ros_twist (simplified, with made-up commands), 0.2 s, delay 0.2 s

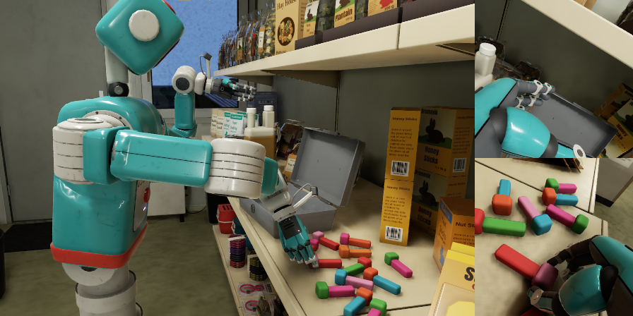R 416 -42 16, 49 14 -86, 2 -99 -14, 14, tips 10 14 82, 10 47 82, 4 29 48, -6 26 43, -14 26 39. L 291 277 324, 80 -57 -19, -56 -82 10, 63, tips 10 8 81, 14 -69 82, 3 -70 83, -8 -70 80, -19 -69 68. Camera 282 -655 340, -1 98 -21, 100 1 0

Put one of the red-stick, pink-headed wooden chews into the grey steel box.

right_twist: {linear: {x: 0.001, y: 0.000, z: -0.005}, angular: {x: 0.00, y: 0.00, z: 0.00}}
right_gripper: {position: 0.009}
right_thumb: {thumb_x: 0.000, thumb_y: 0.009, thumb_z: -0.003}
right_index: {index_x: 0.000, index_y: -0.004, index_z: -0.002}
right_middle: {middle_x: 0.000, middle_y: 0.000, middle_z: 0.000}
right_ring: {ring_x: 0.000, ring_y: 0.000, ring_z: -0.006}
right_little: {little_x: -0.001, little_y: -0.001, little_z: -0.005}
left_twist: {linear: {x: 0.000, y: 0.000, z: 0.000}, angular: {x: 0.00, y: 0.00, z: 0.00}}
left_gripper: {position: 0.063}
left_thumb: {thumb_x: 0.000, thumb_y: 0.000, thumb_z: 0.000}
left_index: {index_x: 0.000, index_y: 0.000, index_z: 0.000}
left_middle: {middle_x: 0.000, middle_y: 0.000, middle_z: 0.000}
left_ring: {ring_x: 0.000, ring_y: 0.000, ring_z: 0.000}
left_little: {little_x: 0.000, little_y: 0.000, little_z: 0.000}
